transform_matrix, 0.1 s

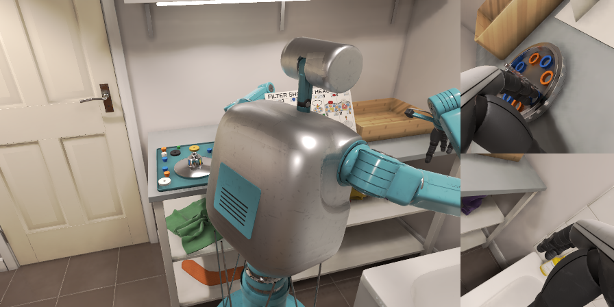R 524 -216 989, 0 0 -100, 100 0 0, 96, tips 15 -12 123, 21 106 124, 4 106 125. L 599 543 829, 0 0 -100, -94 35 0, 96, tips 15 12 123, 23 -106 124, 6 -106 125. Base. Camera -501 -543 1465, 50 73 -47, 82 -58 -3
right matrix: 0.000 1.000 0.001 0.524 1.000 0.000 0.001 -0.216 0.001 0.001 -1.000 0.989; gripper: 0.096; thumb: 0.015 -0.012 0.123; index: 0.021 0.106 0.124; middle: 0.004 0.106 0.125
left matrix: -0.351 -0.936 0.002 0.599 -0.936 0.351 -0.004 0.543 0.003 -0.003 -1.000 0.829; gripper: 0.096; thumb: 0.015 0.012 0.123; index: 0.023 -0.106 0.124; middle: 0.006 -0.106 0.125
base: 0.000 0.000 0.000

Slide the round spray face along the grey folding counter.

left matrix: -0.351 -0.936 0.002 0.598 -0.936 0.351 -0.003 0.544 0.002 -0.003 -1.000 0.825; thumb: 0.015 0.010 0.124; index: 0.024 -0.100 0.125; middle: 0.006 -0.103 0.125
